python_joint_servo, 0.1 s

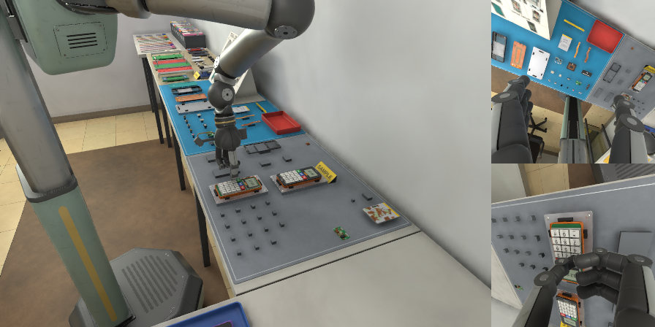R joints 83 43 -127 122 -77 -23 101, 307 -318 50, -11 -32 -94, 32 89 -34, 0, tips 0 0 145, 23 11 109, 0 11 108, -23 11 108. L joints 130 4 -125 74 -72 47 -115, 595 52 430, 0 0 -100, 0 -100 0, 126, tips 0 76 145, 23 -74 147, 0 -74 147, -23 -74 147. Torso joints 882. Base. Camera -113 -866 557, 54 63 -56, 76 -65 0
right.servo_j([1.454, 0.756, -2.221, 2.133, -1.338, -0.408, 1.769])
right.gripper.move(0.000)
right.move_thumb(0.000, 0.000, 0.145)
right.move_index(0.023, 0.011, 0.109)
right.move_middle(0.000, 0.011, 0.108)
right.move_ring(-0.023, 0.011, 0.108)
left.servo_j([2.268, 0.069, -2.183, 1.292, -1.256, 0.812, -2.008])
left.gripper.move(0.126)
left.move_thumb(0.000, 0.076, 0.145)
left.move_index(0.023, -0.074, 0.147)
left.move_middle(0.000, -0.074, 0.147)
left.move_ring(-0.023, -0.074, 0.147)
torso.move(0.882)
base.move(0.000, 0.000, 0.000)

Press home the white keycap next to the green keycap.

right.servo_j([1.448, 0.753, -2.222, 2.127, -1.334, -0.412, 1.767])
right.move_middle(0.000, 0.012, 0.109)
left.servo_j([2.267, 0.071, -2.183, 1.293, -1.255, 0.811, -2.008])
